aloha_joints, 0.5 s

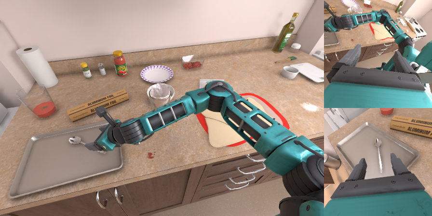R joints 91 36 -96 95 -139 54 68, 640 -111 1022, 80 16 -57, 19 -98 0, 70. L joints 77 36 -19 129 -66 83 31, 271 52 1277, 6 -89 -46, -94 -20 26, 94. Torso joints 199. Camera 255 41 1499, 38 -60 -70, -85 -52 -1
[1.346, 0.623, -0.323, 2.253, -1.160, 1.448, 0.538, 1.00, 1.583, 0.624, -1.668, 1.666, -2.434, 0.937, 1.186, 0.74, 0.199]

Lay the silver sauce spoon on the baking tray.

[1.347, 0.622, -0.324, 2.253, -1.160, 1.448, 0.538, 1.00, 1.618, 0.656, -1.646, 1.732, -2.395, 0.987, 1.175, 0.74, 0.199]
